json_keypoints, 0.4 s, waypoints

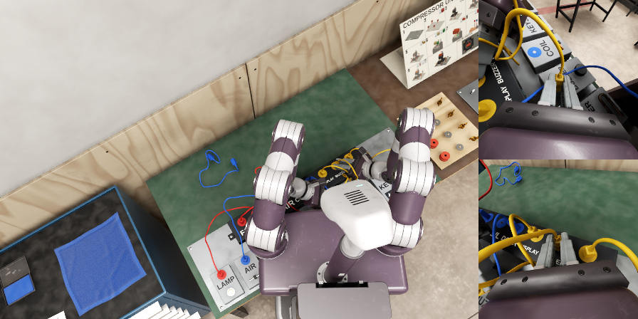R 378 -80 69, 41 71 -57, 87 -50 0, 15. L 233 -55 65, -14 -81 -57, -99 17 1, 15. Base. Camera -220 128 1554, 39 11 -91, 0 -99 -12
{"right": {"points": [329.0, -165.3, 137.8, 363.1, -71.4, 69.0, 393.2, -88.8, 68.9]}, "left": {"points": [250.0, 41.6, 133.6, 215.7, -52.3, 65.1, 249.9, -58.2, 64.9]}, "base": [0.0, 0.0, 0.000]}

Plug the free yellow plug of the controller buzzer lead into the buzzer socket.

{"right": {"points": [329.2, -166.0, 138.2, 370.3, -76.4, 69.1, 387.7, -86.5, 69.2]}, "left": {"points": [248.9, 41.3, 135.3, 221.7, -53.7, 66.4, 241.4, -57.1, 66.3]}, "base": [0.0, -0.1, 0.000]}
